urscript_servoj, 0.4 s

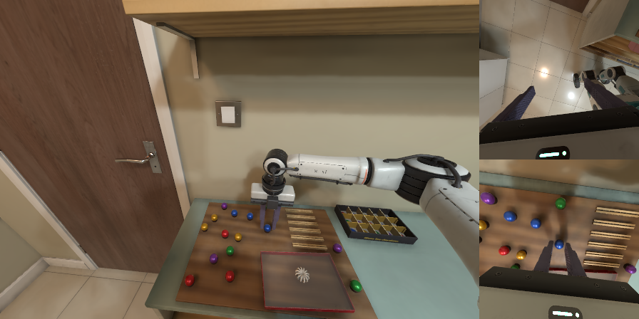R joints 83 51 -91 99 -95 85 -104, 472 -262 44, 0 0 -100, -47 -88 0, 30. L joints 123 97 -99 131 -77 110 -143, 271 400 196, 0 0 -100, 0 -100 0, 128. Torso joints 335. Base. Head -21 30. Camera 155 -32 529, 81 -31 -50, -36 -93 0
servoj([1.4486, 0.8960, -1.5861, 1.7306, -1.6643, 1.4755, -1.8141]) # right
rq_move(196) # right
servoj([2.1532, 1.7006, -1.7336, 2.2929, -1.3416, 1.9267, -2.5003]) # left
rq_move(0) # left
set_torso([0.335])
set_base([0.000, 0.000, 0.0000])
set_head([-0.3668, 0.5225])

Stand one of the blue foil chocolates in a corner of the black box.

servoj([1.4414, 0.8953, -1.5886, 1.7282, -1.6699, 1.4675, -1.8149]) # right
rq_move(202) # right
set_base([0.000, 0.000, 0.0001])
set_head([-0.3652, 0.5234])
